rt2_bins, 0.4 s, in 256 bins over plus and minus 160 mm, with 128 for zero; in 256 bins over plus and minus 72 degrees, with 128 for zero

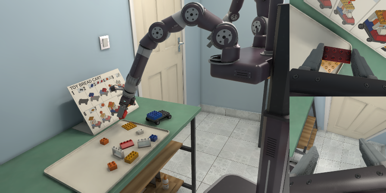R 448 -257 383, 67 14 -73, 53 -78 34, 94. L 521 457 95, 42 18 -89, 60 -79 12, 62. Base. Camera -483 1069 611, 74 -58 -35, -64 -76 -9

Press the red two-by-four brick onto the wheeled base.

0 128 128 128 128 128 128 0 116 47 135 132 139 172 113 128 128 128
